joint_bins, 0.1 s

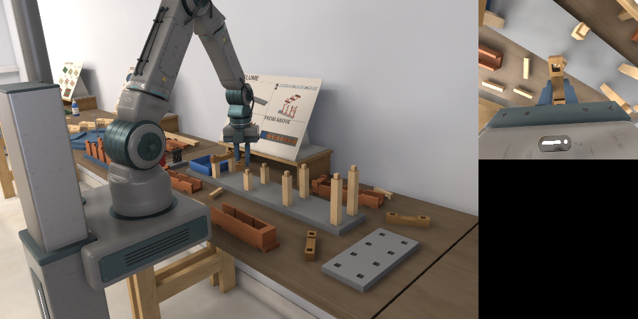R joints -8 27 6 122 -5 32 -19, 469 94 130, 0 0 -100, 59 -81 0, 21. Torso joints 576. Base. Camera -329 -837 548, 61 73 -32, 75 -66 -5

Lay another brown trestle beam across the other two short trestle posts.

123 132 122 119 133 131 147 23 128 128 128 128
